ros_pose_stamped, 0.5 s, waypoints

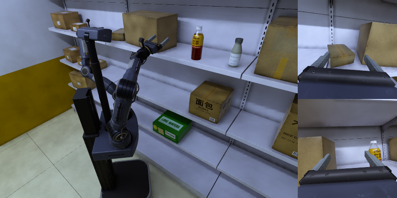R 384 158 1559, 75 55 37, 59 -81 0, 110. L -37 648 1537, 80 59 -5, 59 -81 0, 110. Camera 230 -1009 1880, 4 83 -56, 100 -8 -5
right_pose: {position: {x: 0.3844, y: 0.1578, z: 1.5589}, orientation: {x: -0.531, y: -0.175, z: -0.788, w: 0.258}}
right_gripper: {position: 0.1100}
left_pose: {position: {x: -0.0370, y: 0.6478, z: 1.5369}, orientation: {x: -0.688, y: -0.226, z: -0.655, w: 0.215}}
left_gripper: {position: 0.1100}

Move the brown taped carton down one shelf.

right_pose: {position: {x: 0.5010, y: 0.2578, z: 1.5702}, orientation: {x: -0.531, y: -0.174, z: -0.788, w: 0.258}}
left_pose: {position: {x: 0.1165, y: 0.7544, z: 1.5530}, orientation: {x: -0.677, y: -0.221, z: -0.667, w: 0.220}}
